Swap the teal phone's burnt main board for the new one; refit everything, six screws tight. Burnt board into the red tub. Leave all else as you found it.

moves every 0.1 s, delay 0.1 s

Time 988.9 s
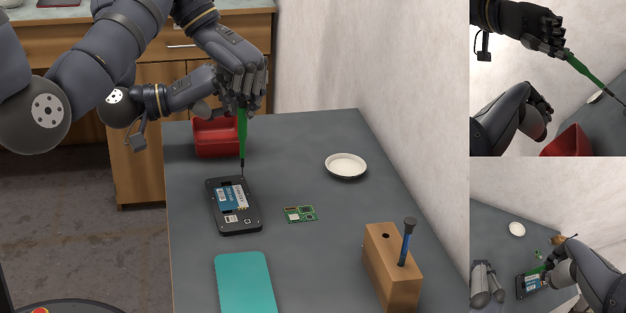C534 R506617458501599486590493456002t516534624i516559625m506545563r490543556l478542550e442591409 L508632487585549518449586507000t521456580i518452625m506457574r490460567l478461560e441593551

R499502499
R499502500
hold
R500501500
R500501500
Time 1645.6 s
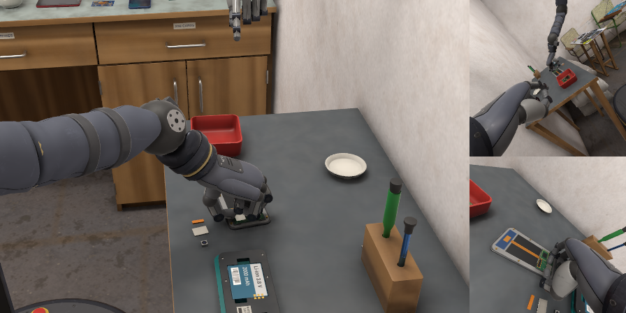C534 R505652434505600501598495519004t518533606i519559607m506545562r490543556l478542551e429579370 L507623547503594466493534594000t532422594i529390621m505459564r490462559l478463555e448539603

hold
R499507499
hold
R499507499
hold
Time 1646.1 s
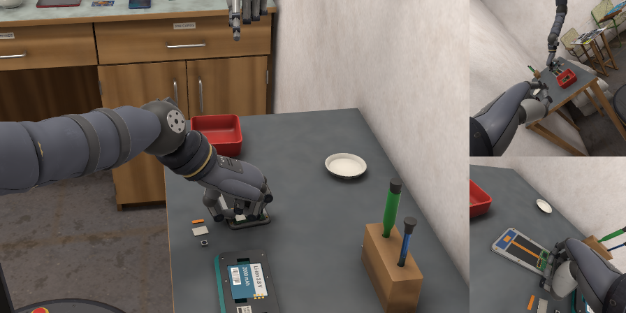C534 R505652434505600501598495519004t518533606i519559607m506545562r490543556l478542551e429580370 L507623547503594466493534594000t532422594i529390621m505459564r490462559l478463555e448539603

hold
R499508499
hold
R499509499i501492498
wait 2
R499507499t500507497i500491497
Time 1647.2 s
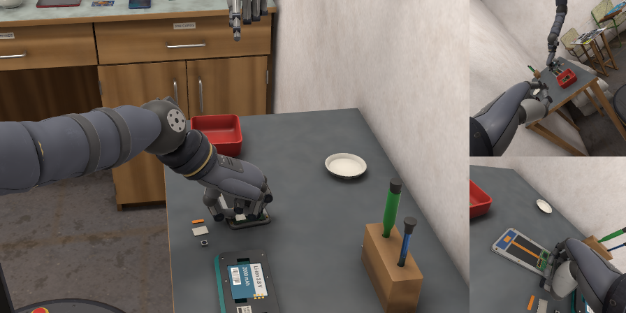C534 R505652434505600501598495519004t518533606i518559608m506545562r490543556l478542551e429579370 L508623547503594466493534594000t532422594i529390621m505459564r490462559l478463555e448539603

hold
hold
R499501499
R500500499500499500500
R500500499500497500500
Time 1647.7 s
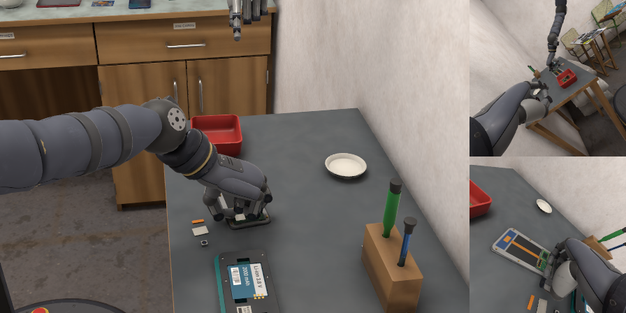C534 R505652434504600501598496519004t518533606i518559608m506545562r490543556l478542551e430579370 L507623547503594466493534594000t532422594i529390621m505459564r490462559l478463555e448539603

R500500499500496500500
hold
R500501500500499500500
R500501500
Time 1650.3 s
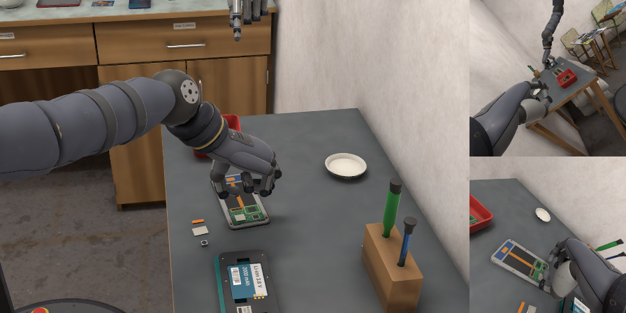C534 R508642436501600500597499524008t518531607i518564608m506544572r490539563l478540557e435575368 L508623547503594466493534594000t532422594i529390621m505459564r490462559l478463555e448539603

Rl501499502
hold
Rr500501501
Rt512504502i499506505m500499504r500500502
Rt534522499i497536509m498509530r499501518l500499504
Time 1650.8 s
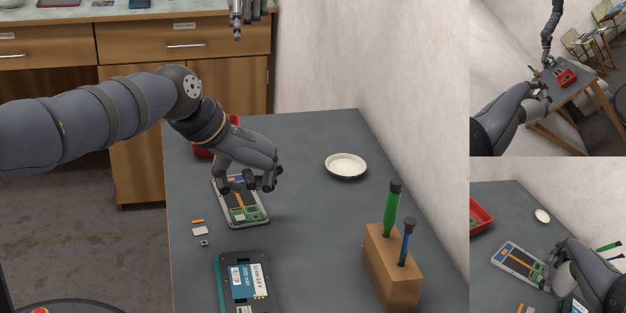C534 R508641436500600500597500524008t518531607i518564608m506544574r490540566l479539559e435575368 L508623547503594466493534594000t532422594i529390621m505459564r490462559l478463555e448539603

Rt545540489i503562501m496551551r496527549l497508529
Rt536553475i507567486m498596533r491579546l487542544
Rt510555467i510545480m500597502r493599517l478576526
Rt491540473i508520485r496577488l481572502
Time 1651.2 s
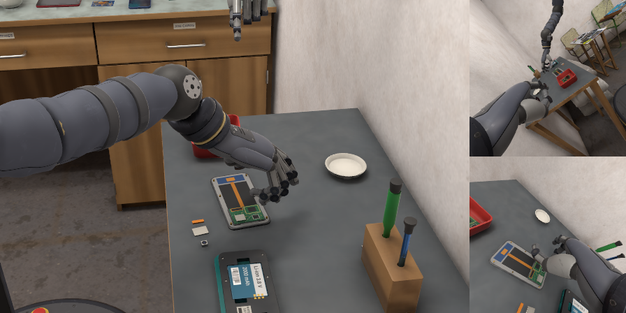C534 R508641436500600500597500524032t568574594i521630608m503611626r484585621l471557599e435575368 L508623547503594466493534594000t532422594i529390621m505459564r490462559l478463555e448539603

Rt487521485i504504497m501520486l491539489
Rt495502500i499492508m500501499r500510491l499511493
Rt497486509i492463525m499464517r501481512l500496503
Rt492471514i490432527m500415506r504433515l507462511
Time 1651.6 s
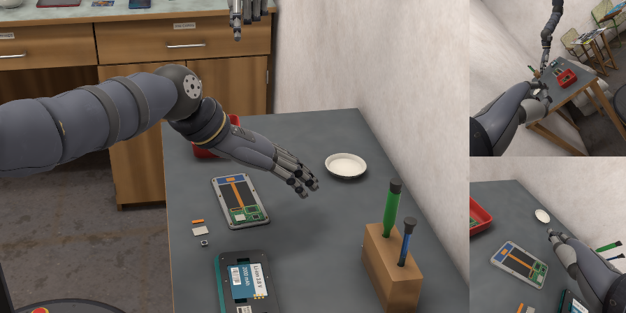C534 R508641436500600500597500524020t557600577i523631610m504640614r483638604l458614593e435575368 L508623547503594466493534594000t532422594i529390621m505459564r490462559l478463555e448539603

Rt479458510i494420516m502405471r507404484l517429492
Rt469456498i499444503m503433453r506423451l518433467
Rt475468494l519464460
Rt486482495i500491498l508494473
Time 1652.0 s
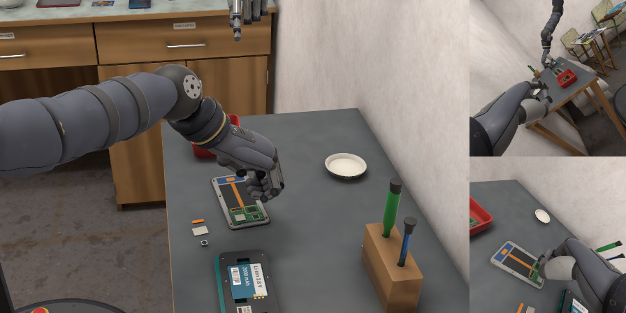C534 R508641436500600500597500524000t533558585i517555627m506546585r490541581l476541578e435575368 L508623547503594466493534594000t532422594i529390621m505459564r490462559l478463555e448539603

Rt493494497i500497499m500499494r500500493
Rt497498499i500497499m500500496l501500495
R501505499l500500498
R501510499t498498499i500499500
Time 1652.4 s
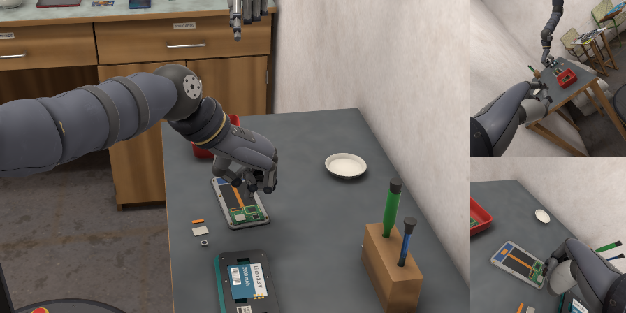C534 R508642436500600500597500524000t523545581i517549625m506544575r490540567l478539560e435575368 L508623547503594466493534594000t532422594i529390621m505459564r490462559l478463555e448539603

R500513499t498499499
R500512499
R501508499
hold
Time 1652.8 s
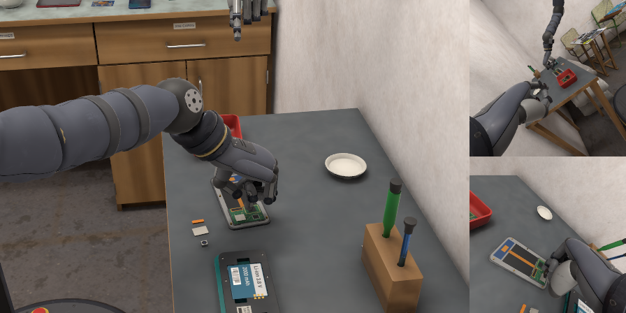C534 R508647436500600500597500524000t521544580i517548625m506544575r490540567l478539560e435576369 L508623547503594466493534594000t532422594i529390621m505459564r490462559l478463555e448539603

R500500500
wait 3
R500501500
R500502500
R500502500
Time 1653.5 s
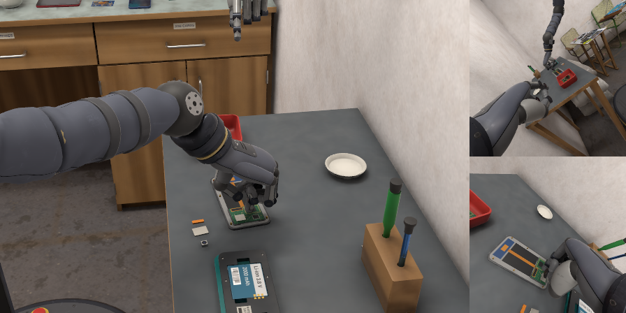C534 R508647436500600500597500524000t521544580i517548624m506544575r490540567l478539560e435576370 L508623547503594466493534594000t532422594i529390621m505459564r490462559l478463555e448539603

R499502500
hold
hold
R499502500
R499503501
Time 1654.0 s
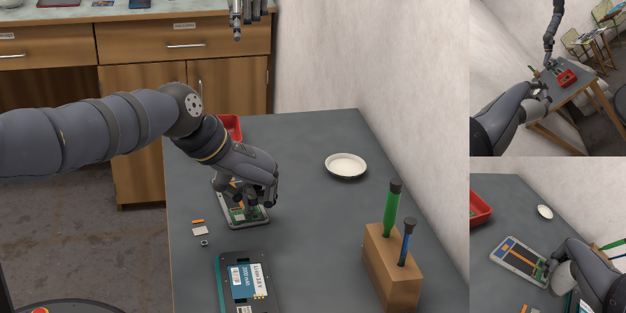C534 R508648436501600500597499524000t521544580i517547624m506544575r490540567l478539560e435577370 L508623547503594466493534594000t532422594i529390621m505459564r490462559l478463555e448539603

hold
R499503500
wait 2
R499505500i500502501
hold
R498506499
Ri499503501
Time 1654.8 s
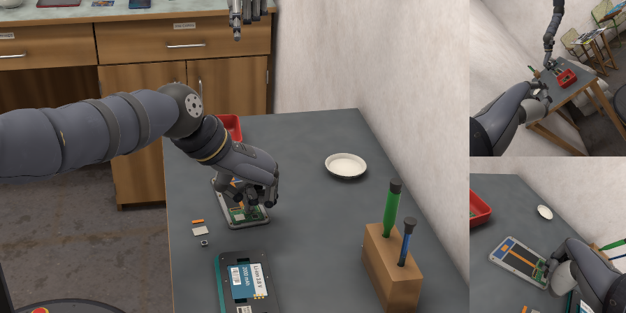C534 R508648436501600501597499524000t521544580i518546624m506544575r490540567l478539560e435577370 L507623547503594466493534594000t532422594i529390621m505459564r490462559l478463555e448539603

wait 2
R498507499i499504501
R498508499i499505501
hold
Ri499505502
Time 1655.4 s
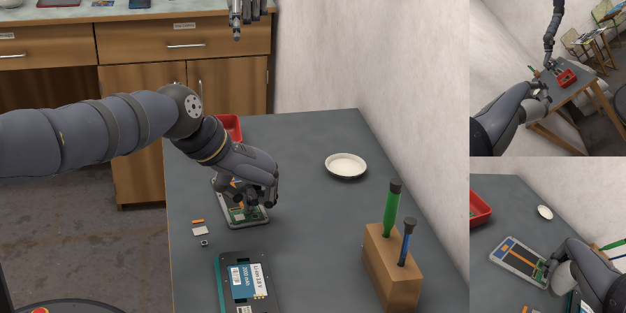C534 R508648436501600501597499525000t521544580i518545624m506544575r490540567l478539560e434577370 L507623547503594466493534594000t532422594i529390621m505459564r490462559l478463555e448539603

hold
Ri499506502
Ri499507502
R498509498i499506502
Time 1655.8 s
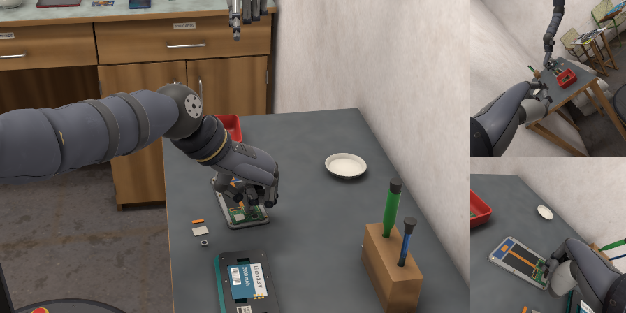C534 R508648436501600501597498525000t521544580i518546624m506544575r490540567l478539560e434577370 L507623547503594466493534594000t532422594i529390621m505459564r490462559l478463555e448539603

R498510498i499507502
R498510498
Ri498508503
hold
R497510498499501502500i498509503
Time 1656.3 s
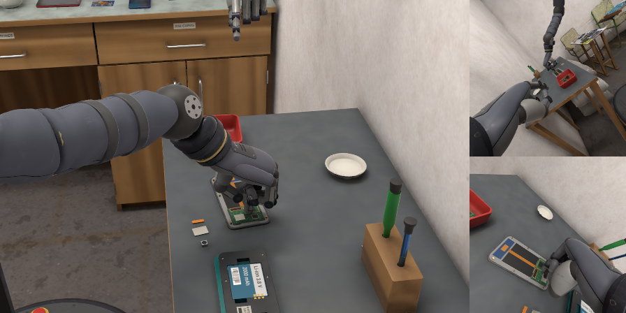C534 R508648436502600501597498525000t521544580i518545624m506544575r490540567l478539560e434577370 L507623547503594466493534594000t532422594i529390621m505459564r490462559l478463555e448539603

Ri498509503
Ri498511503
Ri498510503
R497512497i498509503
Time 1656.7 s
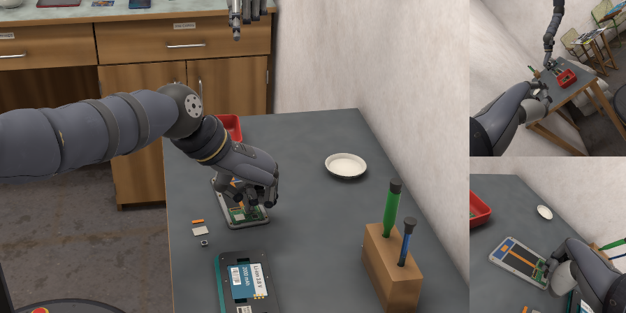C534 R508648436501600501597499524000t521544580i517546624m506544575r490540567l478539560e434577370 L507623547503594466493534594000t532422594i529390621m505459564r490462559l478463555e448539603

hold
R497513497
Ri498509503
Ri498510503
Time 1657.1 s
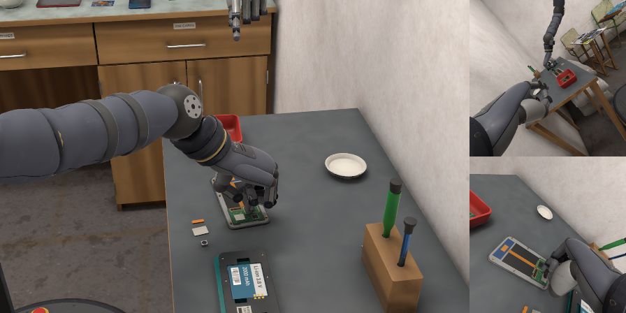C534 R508648436502600501597498524000t521544580i517546624m506544575r490540567l478539560e434577370 L507623547503594466493534594000t532422594i529390621m505459564r490462559l478463555e448539603

hold
hold
R497514497
R497515497
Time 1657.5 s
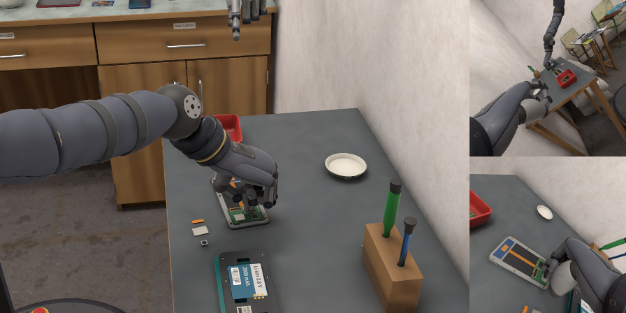C534 R508648436502600501597498524000t521544580i517547624m506544575r490540567l478539560e434577370 L507623547503594466493534594000t532422594i529390621m505459564r490462559l478463555e448539603

hold
hold
R497511498
R498508498
R500505499i498510503
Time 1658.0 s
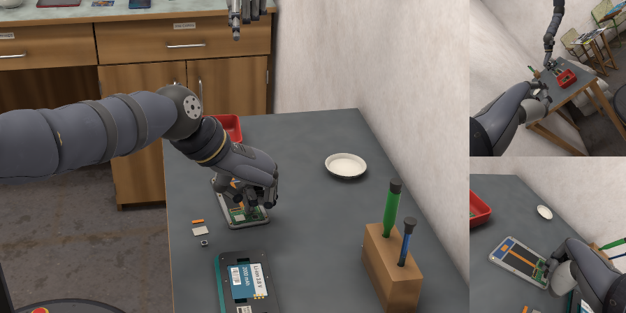C534 R508648436501600501597499524000t521544580i517547624m506544575r490540567l478539560e434577370 L507623547503594466493534594000t532422594i529390621m505459564r490462559l478463555e448539603

R501501499e504497500
R501496500
R501492500
R500487500i500497499
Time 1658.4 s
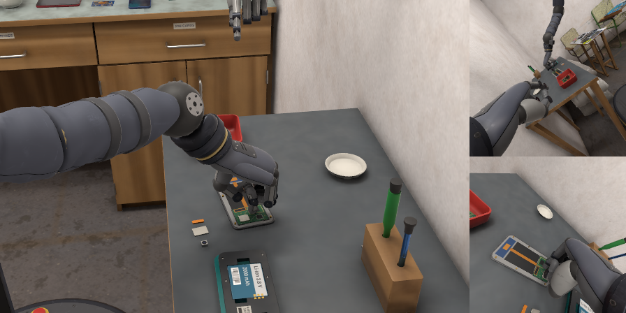C534 R508647436500600500597500524000t521544580i516554626m506544575r490540567l478539560e435576370 L508623547503594466493534594000t532422594i529390621m505459564r490462559l478463555e448539603

R499486499i501494498
R499492500i501494498
R500498500
R501500500
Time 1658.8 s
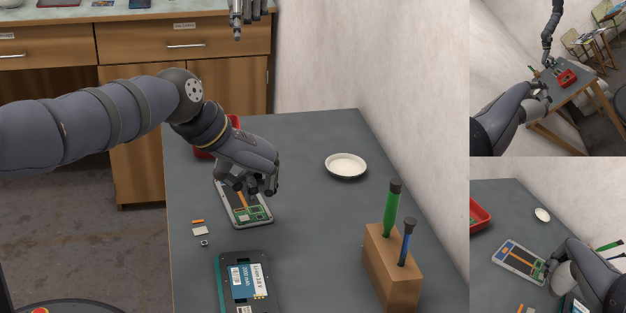C534 R508643436500600500597500524000t521544580i517547624m506544575r490540567l478539560e435575368 L507623547503594466493534594000t532422594i529390621m505459564r490462559l478463555e448539603

Ri500502501
Ri500502501
hold
Rt500500502i499504501
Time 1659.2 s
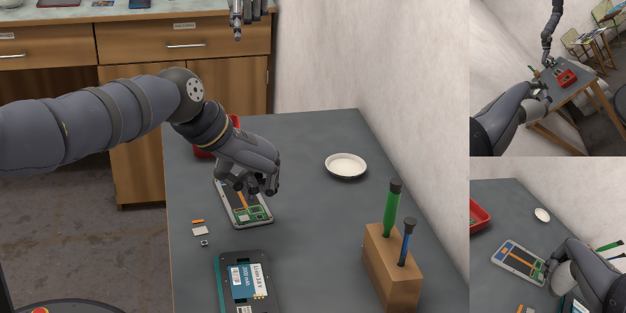C534 R508643436500600500597500524000t521544580i518547624m506544575r490540567l478539560e436575368 L508623547503594466493534594000t532422594i529390621m505459564r490462559l478463555e448539603

Rt499498517i498517504
Rt497481538i497538504
Rt495458542i498551500l501500500
Rt495448527i499543496
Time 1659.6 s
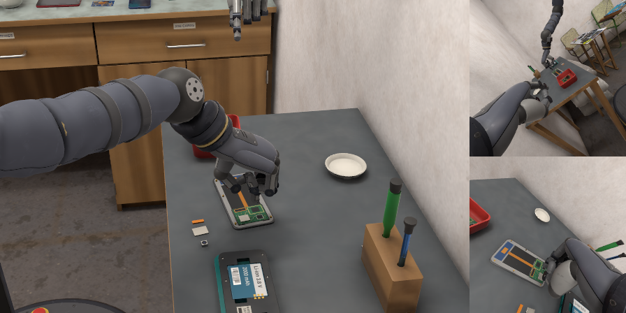C534 R508643436500600500597500524000t520542597i516563628m506544575r490540567l478539560e436575368 L508623547503594466493534594000t532422594i529390621m505459564r490462559l478463555e449539603

Rt497460507
Rt499479497
hold
hold
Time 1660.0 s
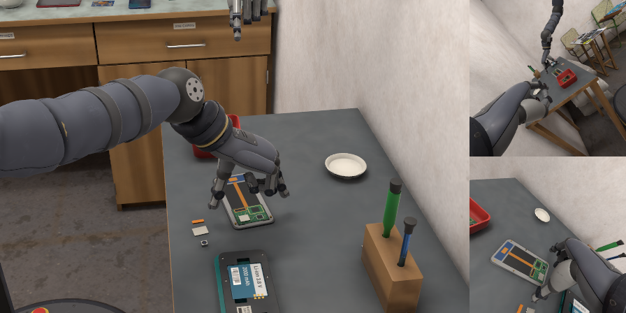C534 R508643436500600500597500524069t515490623i515603624m506544575r490540567l478539560e436575368 L508623547503594466493534594000t532422594i529390621m505459564r490462559l478463555e449539603

R487502497500500499500t499509501i500493501 L504506482500499500500
R474504494500500498500t500515501i501488501 L507511464
R468506493501500498500t500517497i500488501 L508513454
R470505492501500497500t500513492i500494499 L508513455
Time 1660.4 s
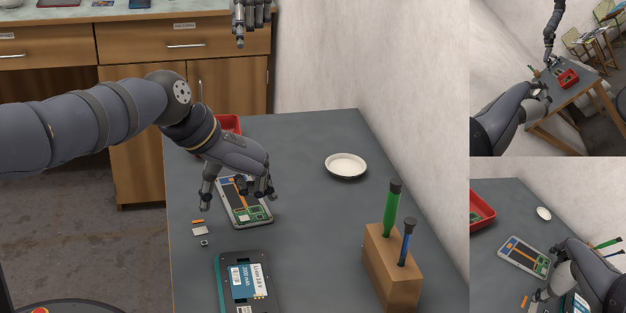C534 R501644435502600500597498524054t515499624i515593627m506544575r490540566l478539560e428575365 L510626537503594466492535594000t532422594i529390621m505459564r490462559l478463555e453543599

R471507493t501513483i500493490 L508513456500499500500
R475509495501500498500t501509486i500491486e482499492 L509513457
R484512497t501511490i501490483 L509513457
R493514499t500511496i501491489 L509513457
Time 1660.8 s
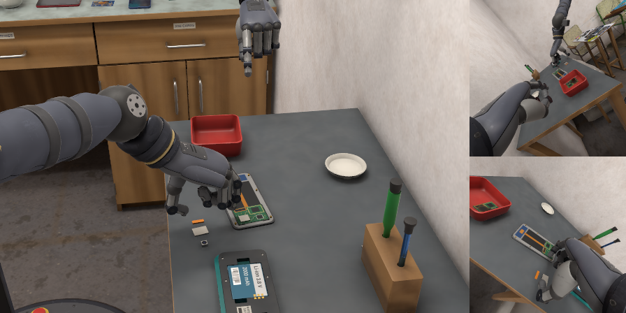C534 R490647432505600501597495524033t516515609i515582615m506544575r490540566l478539560e420575362 L513632518503594466492534594000t532422594i529390621m505459564r490462559l478463555e461550591

R499510499t501510499i502490495 L509513457500499500500
R500504500t500504499i501490499 L508512460
Rt501500500i500495500 L505507474500499499500
Rt500498500i500496500
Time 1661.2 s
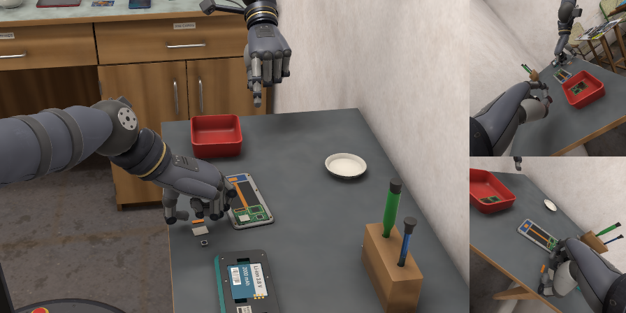C534 R489650432505600501597495524018t517525607i517571608m506544575r490540566l478539560e420576363 L516637502503594466491534593000t532422594i529390621m505459564r490462559l478463555e467555583

Rt500499500
Rt500503500 L499500502500500500500
R500500500t500503499i501496499m500500499r500500499l501500499
Rt500502500i500500499
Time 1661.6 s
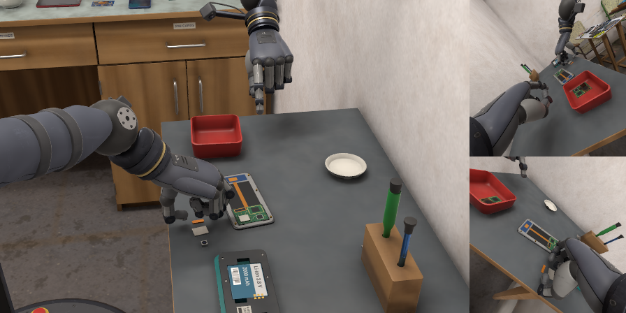C534 R489650432505600501597495524016t517525606i517567608m506543575r490540566l478539560e420576363 L516638500504594466490534593000t532422594i529390621m505459564r490462559l478463555e468555581

Rt500503499i500497499
R500500499t500500501i499502501
Ri500501501
Rm500500501
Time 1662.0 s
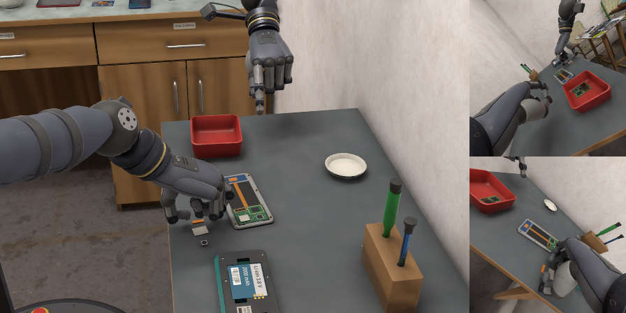C534 R489650432505600501597495524013t517527606i517566607m506543574r490540566l479539559e420576363 L516638500504594466490534593000t532422594i529390621m505459564r490462559l478463555e468555581

hold
hold
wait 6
R499500501
hold
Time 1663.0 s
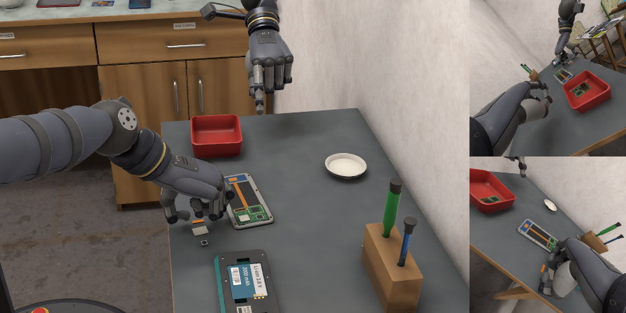C534 R489650432505600501597495524014t517526607i517567608m506543575r490540566l479539559e420576362 L516638500504594466490534593000t532422594i529390621m505459564r490462559l478463555e468555581

hold
hold
R500503500499501501500
R500506501499501502500
R500506501
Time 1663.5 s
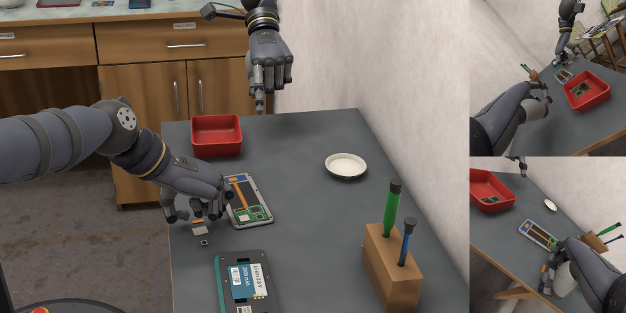C534 R489651432504600501597496523014t517526607i517567608m506543575r490540566l479539559e420577363 L516638500504594466490534593000t532422594i529390621m505459564r490462559l478463555e468555581

R500505501500500501500
R500504500
R500503500
R500502500
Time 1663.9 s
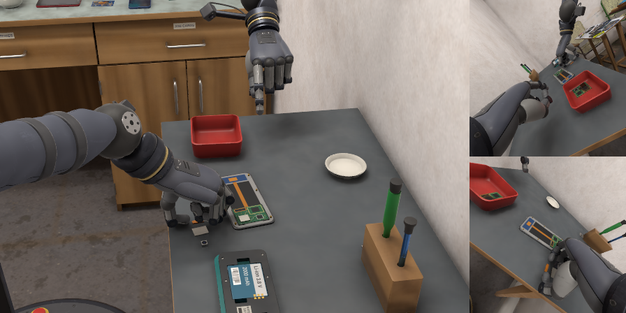C534 R489653433503600501597497523014t517526607i517567608m506543575r490540566l479539559e420577364 L516638500504594466490534593000t532422594i529390621m505459564r490462559l478463555e468555581

hold
hold
Rt501505500i501495500
hold
Ri500495500
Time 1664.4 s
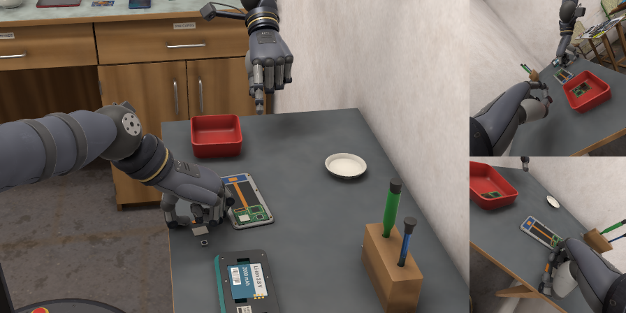C534 R489653433503600501597497523013t517527607i518566608m506543575r490540566l479539559e420577364 L516638500504594466490534593000t532422594i529390621m505459564r490462559l478463555e468555581

Ri500495500
Rt500502500i500495500
Ri501495500
Rt500499499i500499499
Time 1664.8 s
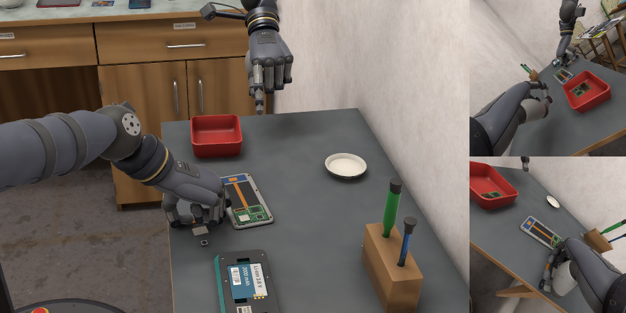C534 R489653433503600501597497523006t518531607i518560608m507543575r490540566l479539559e420577364 L516638500504594466490534593000t532422594i529390621m505459564r490462559l478463555e468555581

Rt500502498i501497498m500500498r500500499l500500499
Rt501504497i501495497m500500497r500500497l500500497
hold
Rt500505498i501494497m500500497r500500497
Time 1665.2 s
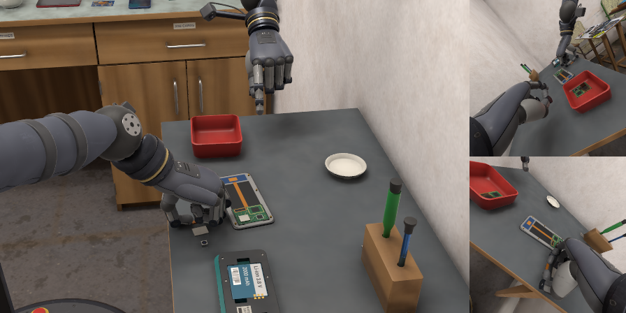C534 R489654433503600501597497523005t518531606i518560608m507543573r490540565l479539558e420577364 L516638500504594466490534593000t532422594i529390621m505459564r490462559l478463555e468555581

Ri501493497m500500497r500500497l501501498
Rm500500497l501501498
Rm500500497r500500497l501501498
Rm500500497r500501497l500500498
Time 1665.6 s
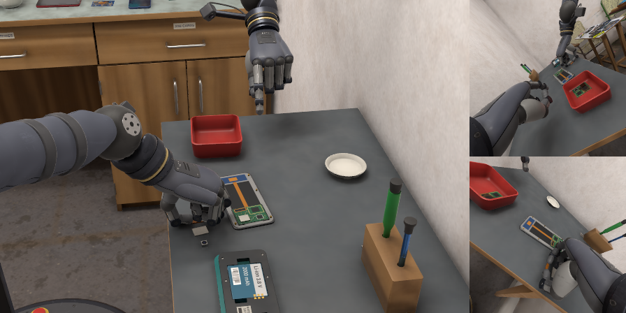C534 R489653433503600501597497523005t518532607i518560608m507544569r490540561l479540555e420577364 L516638500504594466490534593000t532422594i529390621m505459564r490462559l478463555e468555581

hold
Rm500500497r500501498l500500498
hold
hold
Rm500501498r500501499l500501499
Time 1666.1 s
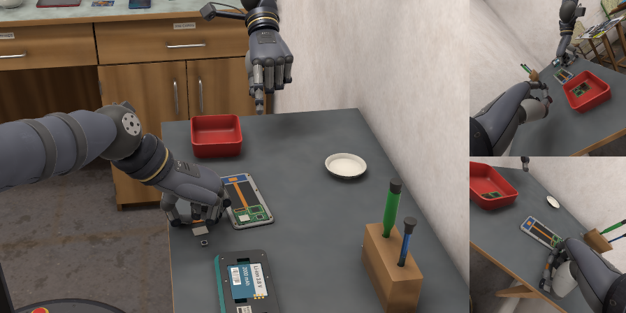C534 R489653433503600501597497523005t518532607i518560608m507544565r490541558l479540552e420577364 L516638500504594466490534593000t532422594i529390621m505459564r490462559l478463555e468555581

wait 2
R500499499m500501499r499501499l500501499
R500498500
R500497500
R500496500
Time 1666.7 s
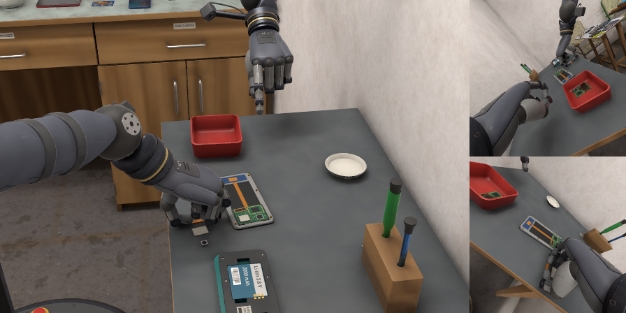C534 R489653433503600501597497523006t518532607i518560608m507545563r490542556l478542551e420577364 L516638500504594466490534593000t532422594i529390621m505459564r490462559l478463555e468555581

R500495500
R500494500
R500495500
hold
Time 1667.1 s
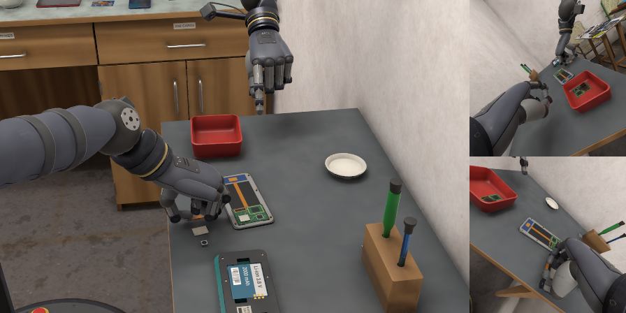C534 R489651433503600501597497523006t518532607i518560608m507545563r489542556l478542551e420577363 L516638500504594466490534593000t532422594i529390621m505459564r490462559l478463555e468555581

hold
hold
R503495501
R507491503
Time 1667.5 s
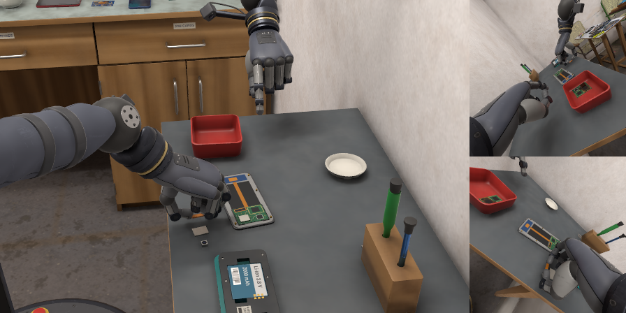C534 R489650433503600501597497523006t518532607i518560608m507545563r489542556l478542551e420576363 L516638500504594466490534593000t532422594i529390621m505459564r490462559l478463555e468555581

R515492505500499500500
R522497508500498500500
R526500509500498500500
R525500510500498500500e522501511
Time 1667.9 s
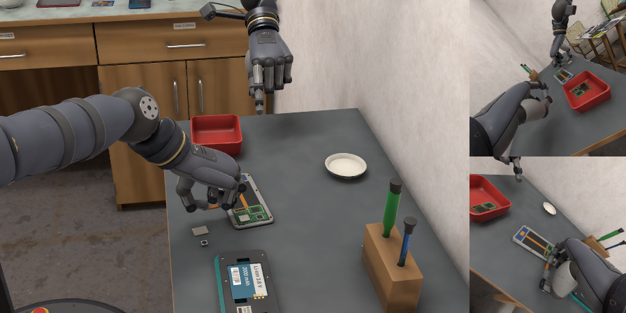C534 R496648435503600501597497525006t518532607i518560608m507545563r489542556l478542551e425577365 L516638500504594466490534593000t532422594i529390621m505459564r490462559l478463555e468555581

R522502508500498500500
R518504506500498500500
R510506504
R503507501
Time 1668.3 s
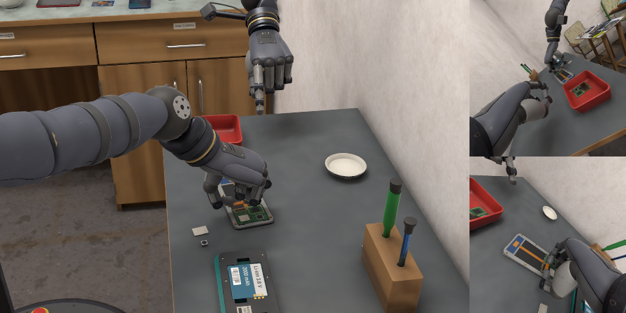C534 R505649438502600501596498527006t518532607i518560608m507545563r489542556l478542551e433577369 L516638500504594466490534593000t532422594i529390621m505459564r490462559l478463555e468555581

R500505500
R500502500
R500500500
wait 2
R499501500500501500500
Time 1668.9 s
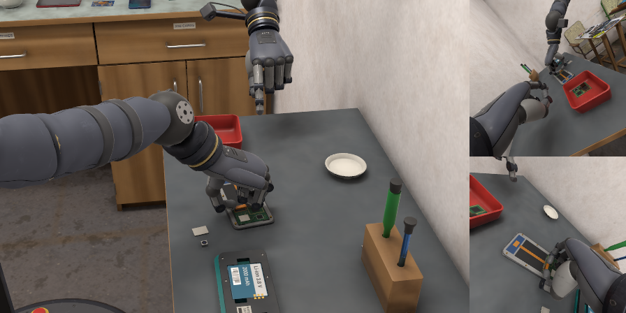C534 R506651438503600501596497527006t518532607i518560608m507545563r489542556l478542551e433578371 L516638500504594466490534593000t532422594i529390621m505459564r490462559l478463555e468555581

R499501500500502500500
R499502500
hold
R500501500
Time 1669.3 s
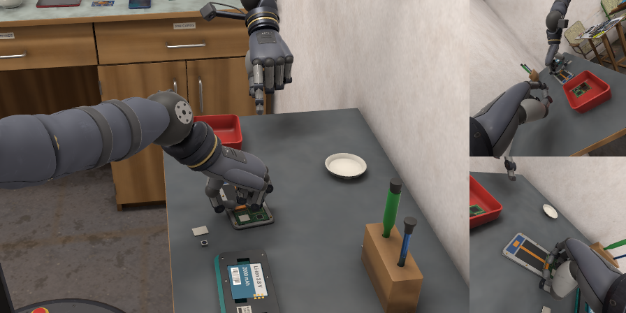C534 R505651438503600501597497525006t518532607i518560608m507545563r489542556l478542551e433579371 L516638500504594466490534593000t532422594i529390621m505459564r490462559l478463555e468555581

hold
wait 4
R500501500
hold
hold
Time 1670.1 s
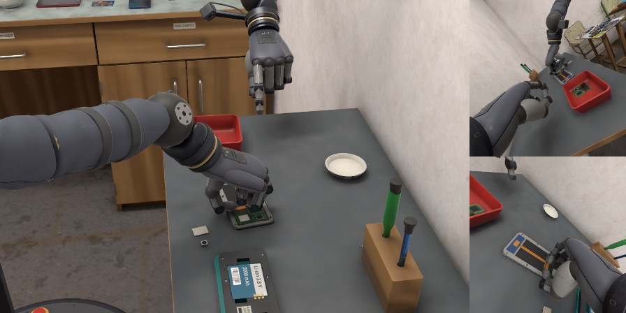C534 R505652438503600501597497525006t518532607i518560608m507545563r489542556l478542551e433579371 L516638500504594466490534593000t532422594i529390621m505459564r490462559l478463555e468555581

Rt500504498i501495498
Rt500501499i500498499
Rt500499500i500501500
Rt500497500i500502500
